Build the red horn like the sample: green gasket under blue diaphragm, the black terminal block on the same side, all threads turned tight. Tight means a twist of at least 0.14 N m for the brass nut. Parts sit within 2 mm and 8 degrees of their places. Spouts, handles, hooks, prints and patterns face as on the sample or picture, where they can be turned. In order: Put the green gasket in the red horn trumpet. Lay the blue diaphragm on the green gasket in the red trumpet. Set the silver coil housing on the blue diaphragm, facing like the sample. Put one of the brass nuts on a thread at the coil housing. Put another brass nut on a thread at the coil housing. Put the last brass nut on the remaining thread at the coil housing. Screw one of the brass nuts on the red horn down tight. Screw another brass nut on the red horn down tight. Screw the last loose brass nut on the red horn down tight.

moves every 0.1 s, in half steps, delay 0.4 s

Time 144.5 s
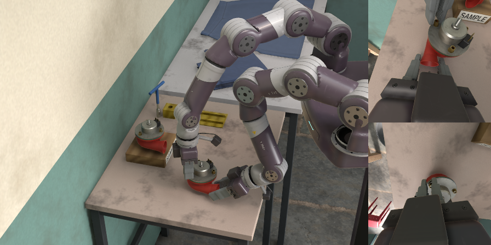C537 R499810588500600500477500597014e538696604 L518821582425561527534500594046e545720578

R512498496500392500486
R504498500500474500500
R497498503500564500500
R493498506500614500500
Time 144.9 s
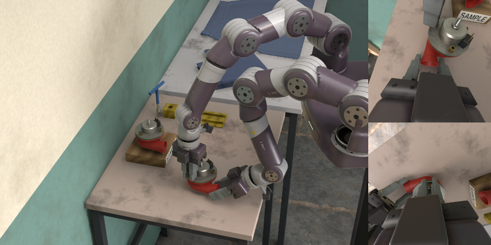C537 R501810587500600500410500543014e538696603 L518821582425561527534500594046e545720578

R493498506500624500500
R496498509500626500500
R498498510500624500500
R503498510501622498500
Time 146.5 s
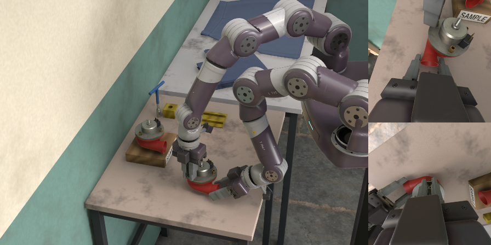C537 R501810586500600500409500542013e538696603 L518821582425561527534500594046e545720578

R493498506500624500500
R496498509500624500500
R498498510500624500500
R501498509498624499500
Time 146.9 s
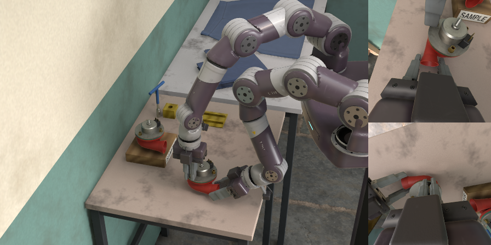C537 R500810586500600500410500543009e539695603 L518821582426561527534500594046e545720578

R503498508499608497510
R504498501499524497504
R502498494500436500500
R504498491500388500500
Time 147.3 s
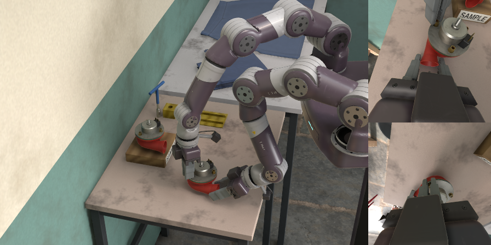C537 R499810588499600500477500597009e538696604 L518821582425561527534500594046e545720578

R506498490500378500500
R508498490500376500500
R510498491500374500500
R511498494500376500500
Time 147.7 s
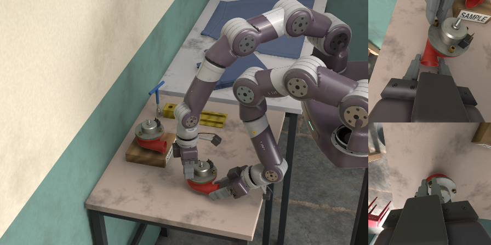C537 R499810588500600500477500597013e538696604 L518821582426561527534500594046e545720578

R510498497500392500487
R504498500500474500500
R497498503500566500500
R494498504500614500500
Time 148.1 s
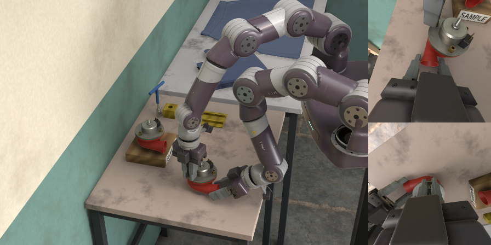C537 R501810586500600500410500543013e538696603 L518821582425561527534500594046e545720578

R493498506500624500500
R495498507500624500500
R498498510500624500500
R500498511500624500500
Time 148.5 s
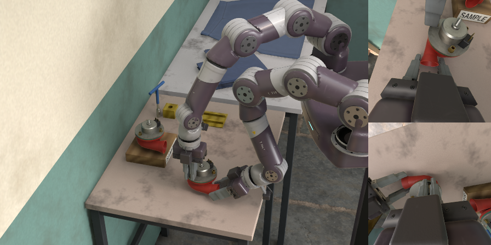C537 R500810587500600500410500543009e539696603 L518821582426561527534500594046e545720578

R503498510500608500510
R504498501501526498504
R503498493500434500500
R504500489500386500500
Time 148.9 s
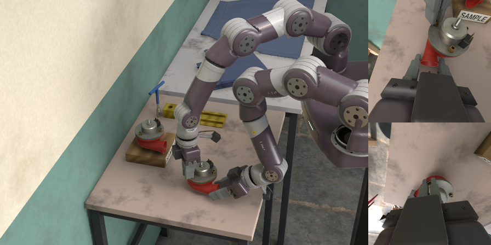C537 R499810588499600500477500597009e538696604 L518821582425561527534500594046e545720578

R506498490500376500500
R507498492500376500500
R509498493500376500500
R511498494500376500500
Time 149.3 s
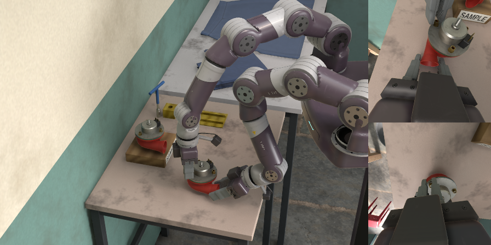C537 R499810588499600500476500597013e538696604 L518821582426561527534500594046e545720578

R510498496500392500487
R504498500500476500500
R497498503500566500500
R493498506500614500500
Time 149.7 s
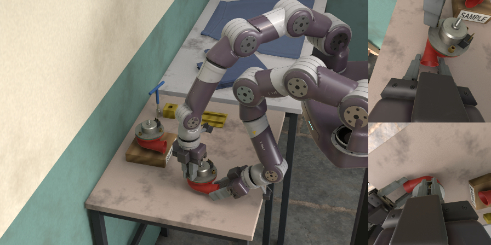C537 R501810586500600500410500543013e538696603 L518821582425561527534500594046e545720578

R493498506500624500500
R496498509500624500500
R498498510501622498500
R500498511501624498500
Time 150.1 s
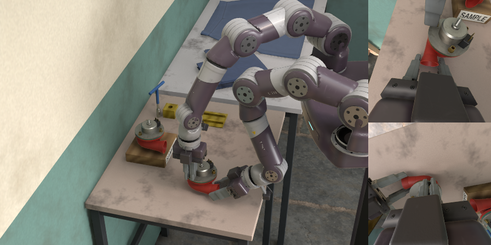C537 R500810586500600499409500542008e539695603 L518821582426561527534500594046e545720578

R503498508501608498510
R504498501500526500505
R505498493500436500500
R504498489500388500500
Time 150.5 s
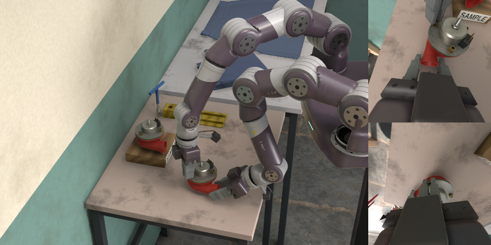C537 R499810588499600500476500597008e538696604 L518821582426561527534500594046e545720578

R506498490501376498500
R508498490500374500500
R509498493500374500500
R512498496500378500500
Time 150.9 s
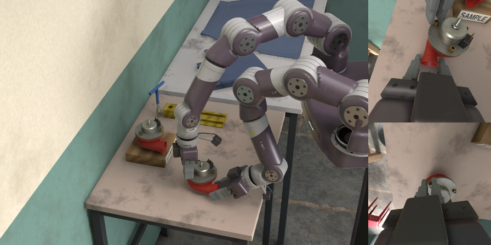C537 R499810588499600500477500597013e538696604 L518821582426561527534500594046e545720578

R512498496500386500500
R508498497500426500500
hold
hold
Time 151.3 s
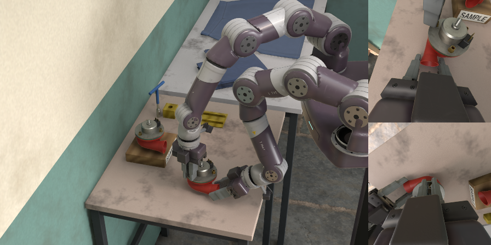C537 R501810587500600500409500542013e538696603 L518821582425561527534500594046e545720578

R502500501499500502500
hold
R502498501
R502498501500508500487
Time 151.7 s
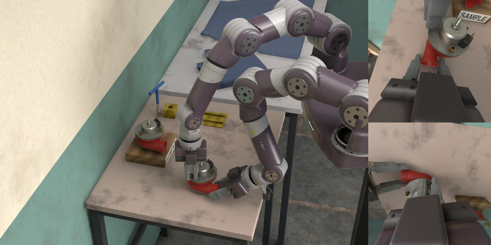C537 R502810586501600500400501500013e539695602 L518821582425561527534500594046e545720578

R497498501500550500500
R494498504501596498500
R493498506501618498500
R495498507500622500500
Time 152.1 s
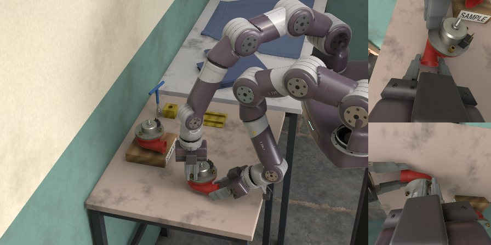C537 R502810586500600499400500500013e539695603 L518821582425561527534500594046e545720578

R496498509500624500500
R498498510501624498500
R502498512499624497500
R505498509498608499510
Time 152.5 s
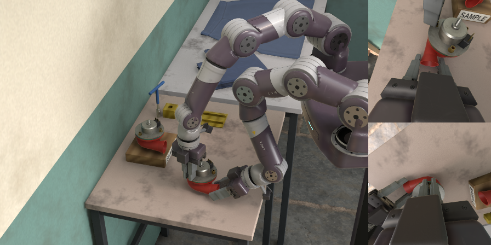C537 R500810587500600500421500562009e538696603 L518821582426561527535501594046e545720578

R506498500500524500504
R506498491501434498500
R503498488501386498500
R504500491500376500500
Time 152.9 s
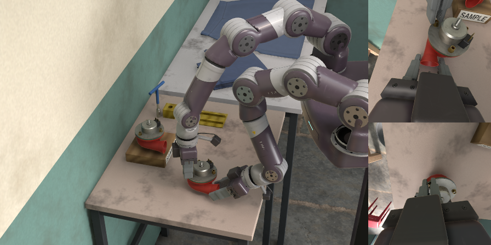C537 R499810589499600500498500600009e538696604 L518821582425561527534501594046e545720578

R507498492500376500500
R511498494500376500500
R513498494500378500500
R512498496500394500487
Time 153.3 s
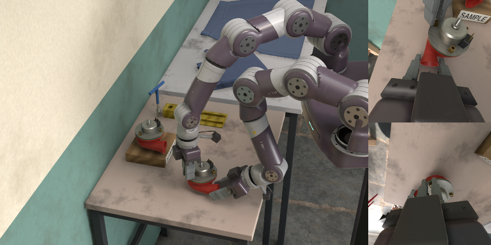C537 R499810588500600500455500589013e538696604 L518821582425561527534500594046e545720578

R503498499500474500500
R495498502500564500500
R491498505500614500500
R493498506500622500500
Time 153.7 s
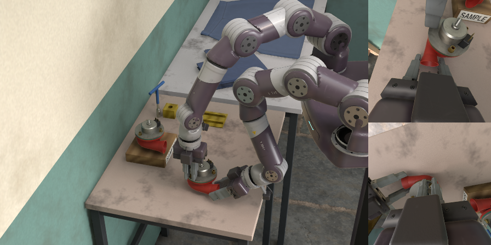C537 R501810586500600500403500523013e539696603 L518821582425561527534500594046e545720578

R495498507500624500500
R498498510500624500500
R500498511500624500500
R503498510500610500510
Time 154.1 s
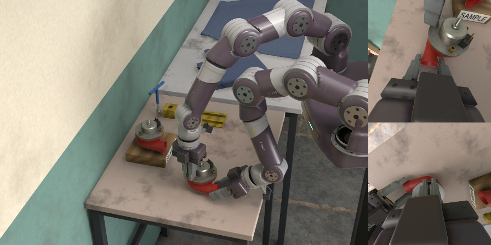C537 R500810587500600500421500562009e538696603 L518821582426561527534500594046e545720578

R504498501500524500504
R503498493500434500500
R504498489500386500500
R506498490500376500500
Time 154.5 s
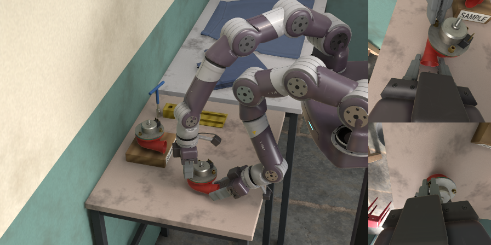C537 R499810589499600500498500600009e538696604 L518821582425561527534500594046e545720578

R507498492500376500500
R509498493500376500500
R511500494500378500500
R510498496500394500487
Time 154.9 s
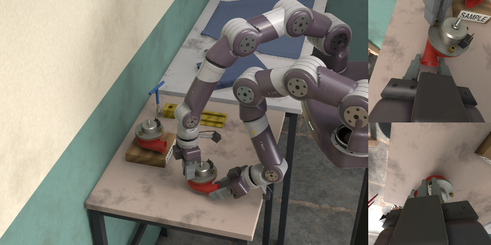C537 R500810588499600500455500590013e538696604 L518821582425561527534500594046e545720578

R504498500502476501500
R497498503500564500500
R493498506500612500500
R495498507500624500500
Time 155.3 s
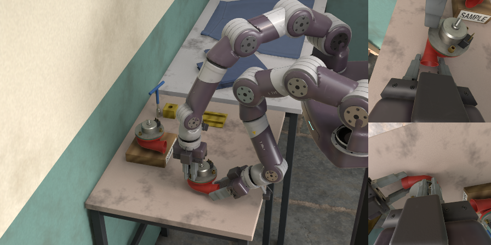C537 R501810586500600499403500523013e539696603 L518821582425561527534500594046e545720578

R496498509500626500500
R498498510500624500500
R501498509499622497500
R503498510499608497510
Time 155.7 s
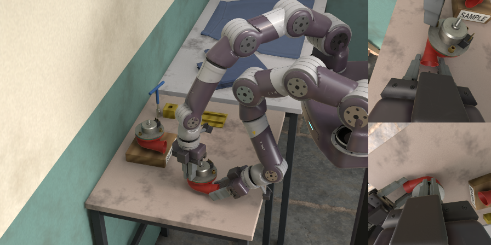C537 R500810587500600500421500561008e538696603 L518821582426561527534500594046e545720578

R504498501501526498505
R505498493500436500500
R504498489500386500500
R506498490500376500500
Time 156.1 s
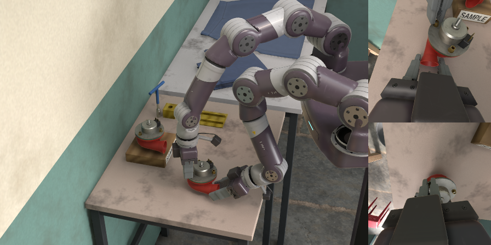C537 R499810589499600500497500600008e538696604 L518821582425561527534500594046e545720578

R508498490500376500500
R509498493500376500500
R511498494500376500500
R512498496500392500487
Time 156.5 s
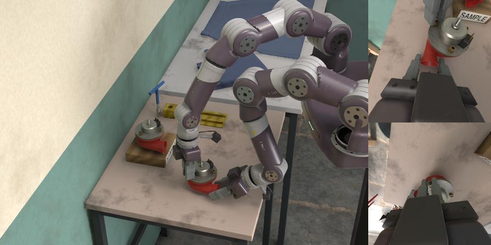C537 R500810588500600500455500589013e538696604 L518821582426561527534500594046e545720578

R504498500500474500500
R495498502500566500500
R491498505500614500500
R493498508500622500500
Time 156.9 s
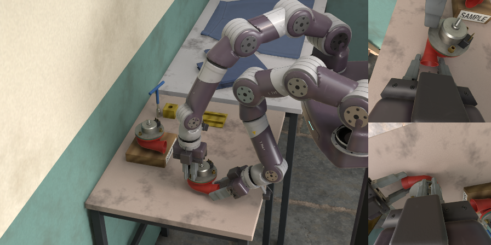C537 R501810586500600499403500522013e539696603 L518821582425561527534500594046e545720578

R494498509500624500500
R496498509500624500500
R500498511500624500500
R503498510500608500505
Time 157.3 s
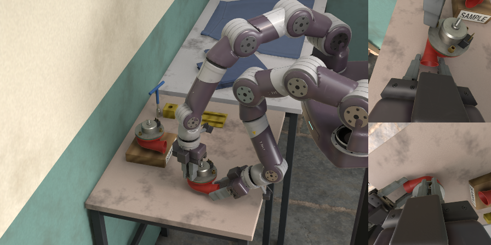C537 R500810587500600500421500562010e538696603 L518821582425561527534500594046e545720578

R504498501500524500500
R503498493501434498500
R503498488500386500500
R506498490500376500500
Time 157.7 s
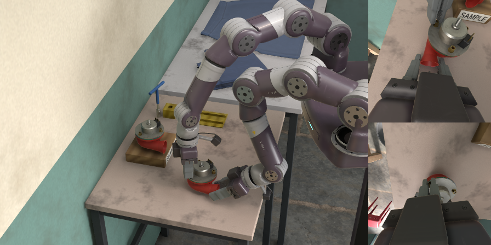C537 R499810589499600500498500600008e538696604 L518821582426561527534500594046e545720578

R509498493502376501500
R509498493502378501500
R511498494500378500500
R510498496500392500487
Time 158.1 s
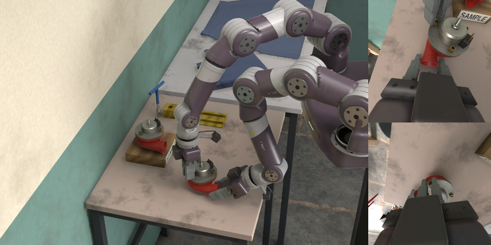C537 R499810588500600499455500589013e538696604 L518821582426561527534500594046e545720578

R504498500500474500500
R497500503500564500500
R493500506500614500500
R493498508500626500500
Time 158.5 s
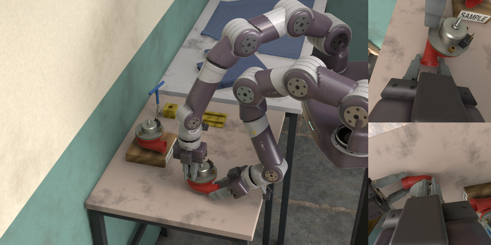C537 R501810586500600500403500523012e539696603 L518821582425561527534500594046e545720578

R496498509500624500500
R498498510500624500500
R500498511500624500500
R503498510500608500510
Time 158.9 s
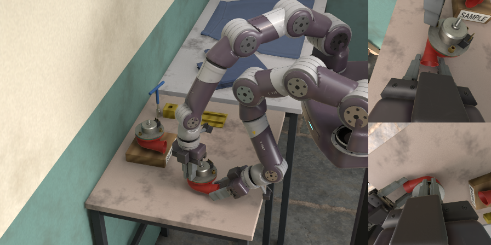C537 R500810587500600500421500562009e538696603 L518821582426561527534500594046e545720578

R504498501500526500504
R502498494500442500500
R503498493500420500500
R502498494500440500500
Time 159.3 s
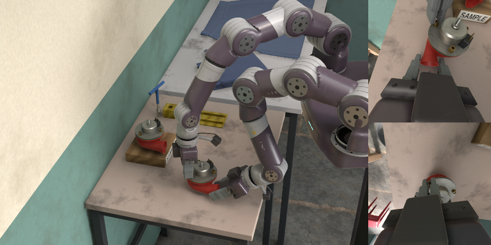C537 R499810589499600500497500600010e538696604 L518821582426561527534500594046e545720578

R503498497500454500500
R503500497500460500500
R503498497500460500500
R504498495500454500500
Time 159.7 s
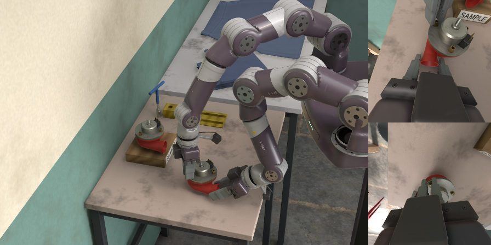C537 R499810588499600500470500595013e538696604 L518821582426561527534500594046e545720578

R507498494500426500500
R509498495500396500500
R510498496500380500500
R512498496502386501500
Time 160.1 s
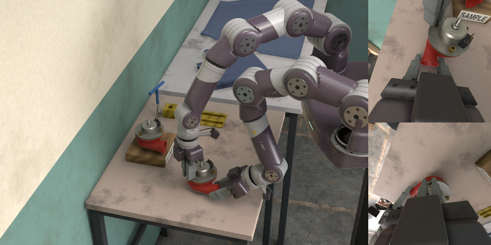C537 R500810587500600500442500582013e538696604 L518821582426561527534500594046e545720578

R510498497502424501500
R504498500500470500500
hold
hold
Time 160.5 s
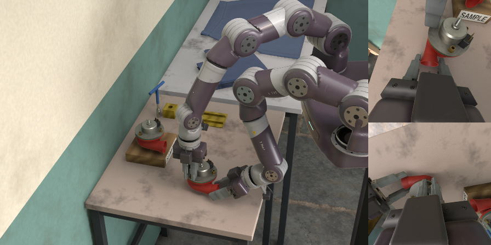C537 R501810586500600499403500523013e539696603 L518821582425561527534500594046e545720578

hold
hold
R497500501500550500487
R493502501500598500500
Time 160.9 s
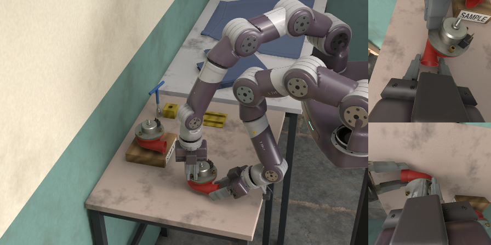C537 R502810586500600500400500500013e539695602 L518821582425561527534500594046e545720578

R494502504500622500500
R496502505500620500500
R505498498500454500500 L502498501500500500500
hold
hold
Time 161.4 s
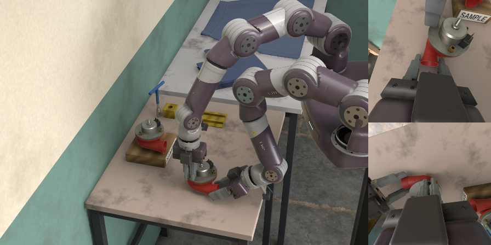C537 R500810586500600500409500542009e539696603 L518821582426561527534500594046e545720577

R503498499
hold
R503498499500506500500
R503500499500520500500
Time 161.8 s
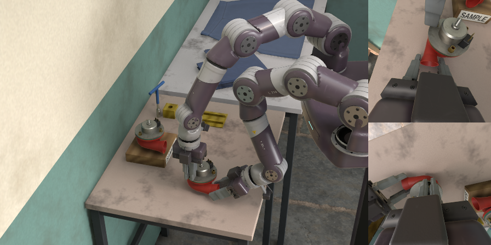C537 R501810586500600500406500535008e539696603 L518821582425561526534501594046e545720578

R503500499500524500500
R503500499500516500500
hold
hold
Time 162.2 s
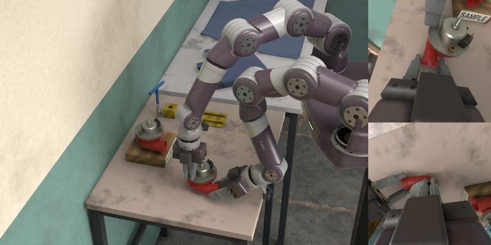C537 R501810587500600500407500536008e539696603 L518821582426561527534500594046e545720578

R503498499500500500500
hold
hold
hold
R503498499500500500500
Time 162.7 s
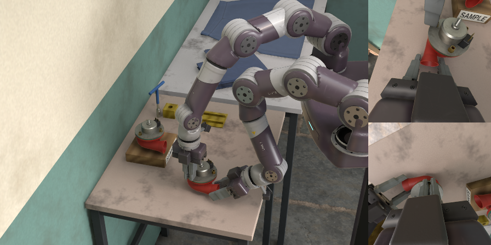C537 R500810587500600500410500543008e539696603 L518821582426561527535500594046e545720577

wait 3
R503498499500500500510
R503498499500500500507
R502498501
hold
hold
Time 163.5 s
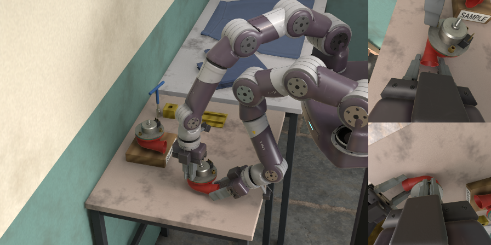C537 R500810587500600500410500543008e539696603 L518821582426561527534500594046e545720578

hold
hold
R503482499500504500500
R504462500500510500519
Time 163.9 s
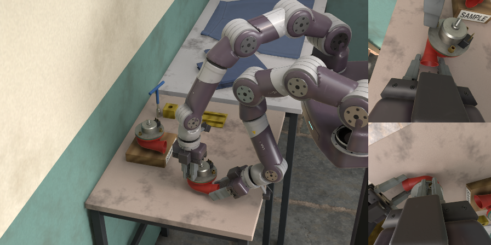C537 R501810587500600500410500543015e539696603 L518821582426561527534501594046e545720578

R516434502500526500500
R530418506500544500500
R544434509500566500500
R551462512498580499500
R555488514499586497500
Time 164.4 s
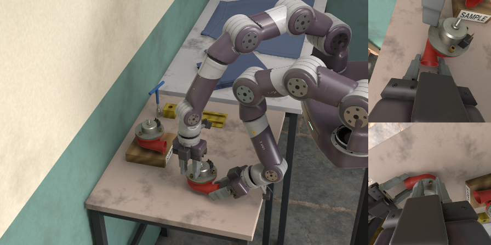C537 R501805587500600500412500548034e539693603 L518821582426561527534501594046e545720578

R553500513501588498500
R551514512501586498500
R549522511500580500500
R537526509500560500500
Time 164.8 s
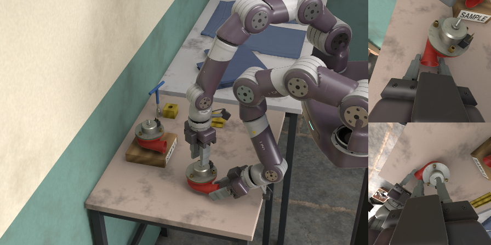C537 R510793588499600499445500583034e545679604 L518821582426561527534501594046e545720578

R524524505500538500500
R514514503500518500500
R506504500500506500500
hold
